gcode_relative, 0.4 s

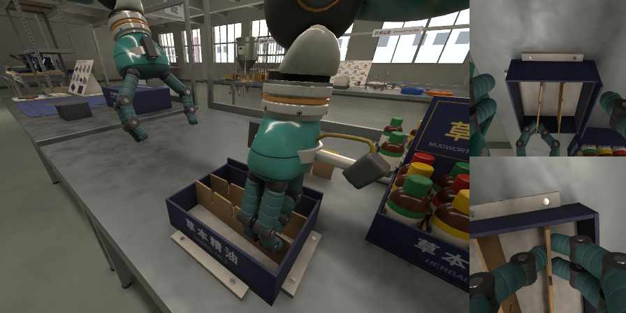R 371 -21 61, -7 4 -100, -78 62 8, 0, tips 0 -7 145, 12 8 146, -12 8 146. L 520 166 149, -22 -34 -92, 82 -58 1, 90, tips 0 54 146, 12 -53 147, -12 -53 147. Base. Head 6 27. Camera 199 9 251, 89 9 -45, 10 -100 0

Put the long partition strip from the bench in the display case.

T1 G91 G1 X2.9 Y-2.5 Z-3.0 A0.0 B0.0 C3.4 S0.0
T1 M100 (thumb) 0.0 -0.7 1.0
T1 M100 (middle) 0.0 -1.5 -0.7
